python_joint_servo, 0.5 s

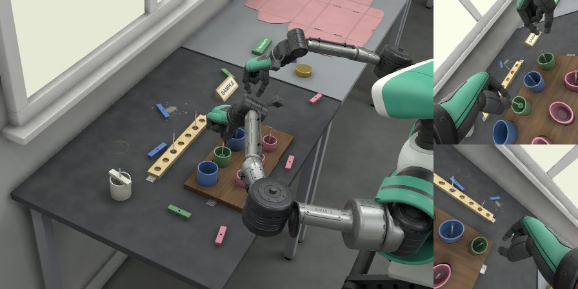R joints 93 54 -66 101 61 -80 44, 618 -226 138, -1 1 -100, 100 -1 -1, 6, tips 15 32 125, 15 62 126, 7 44 74, -10 40 66, -22 39 60. L joints 111 31 -93 96 68 -56 43, 610 -12 116, 9 -5 -99, -86 50 -11, 0, tips 15 -38 124, 16 -54 126, 7 -43 72, -10 -40 64, -22 -39 58. Torso joints 157. Base. Camera 88 1191 1191, 31 -70 -65, -89 -46 7
right.servo_j([1.628, 0.944, -1.144, 1.758, 1.071, -1.394, 0.768])
right.gripper.move(0.006)
right.move_thumb(0.015, 0.032, 0.125)
right.move_index(0.015, 0.062, 0.126)
right.move_middle(0.007, 0.044, 0.074)
right.move_ring(-0.010, 0.040, 0.066)
right.move_little(-0.022, 0.039, 0.060)
left.servo_j([1.936, 0.543, -1.621, 1.672, 1.189, -0.977, 0.750])
left.gripper.move(0.000)
left.move_thumb(0.015, -0.038, 0.124)
left.move_index(0.016, -0.054, 0.126)
left.move_middle(0.007, -0.043, 0.072)
left.move_ring(-0.010, -0.040, 0.064)
left.move_little(-0.022, -0.039, 0.058)
torso.move(0.157)
base.move(0.000, 0.000, 0.000)

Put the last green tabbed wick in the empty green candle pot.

right.gripper.move(0.007)
right.move_thumb(0.015, 0.031, 0.125)
right.move_little(-0.021, 0.039, 0.060)
left.servo_j([1.887, 0.549, -1.641, 1.686, 1.118, -0.937, 0.786])
left.move_thumb(0.015, -0.041, 0.124)
left.move_index(0.017, -0.051, 0.125)
left.move_little(-0.021, -0.039, 0.057)
